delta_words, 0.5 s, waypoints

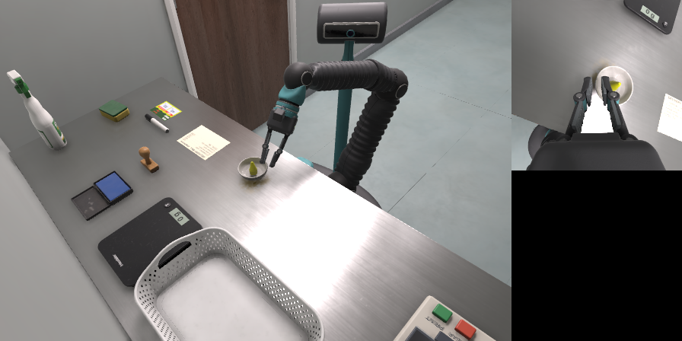R -34 670 720, -41 71 -57, -91 -25 34, 15. Camera 730, -7 70 71, 99 10 0

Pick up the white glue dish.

R left 7 down 24 near 5 tipaway 0
